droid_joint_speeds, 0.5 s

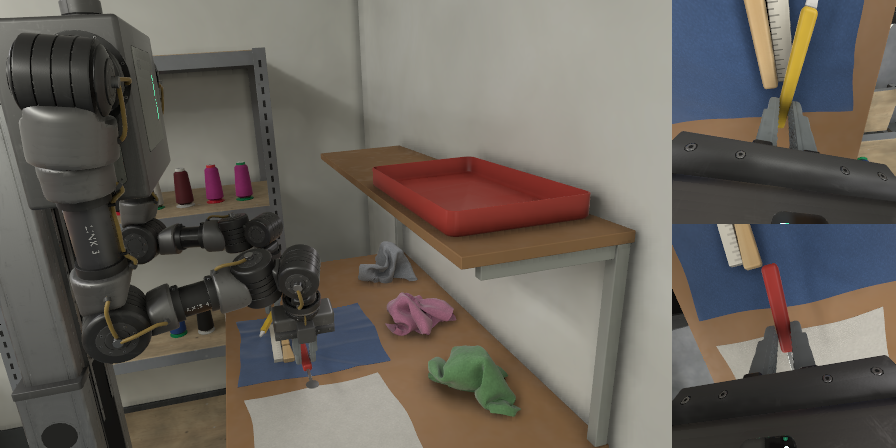R joints -8 -9 -11 109 25 -102 -104, 355 -131 68, 1 26 -97, 100 -2 0, 17. L joints -11 0 -15 109 -18 -100 -78, 319 150 42, 0 0 -100, -93 36 0, 13. Torso joints 944. Base. Camera 258 -959 592, 20 93 -30, 97 -23 -7

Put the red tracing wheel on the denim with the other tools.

[0.00, 0.00, 0.00, 0.00, 0.00, 0.00, 0.00, 0.89, 0.10, 0.06, -0.42, -0.08, 0.19, 0.00, 0.81, 0.91, 0.000, 0.000, 0.000, 0.000]
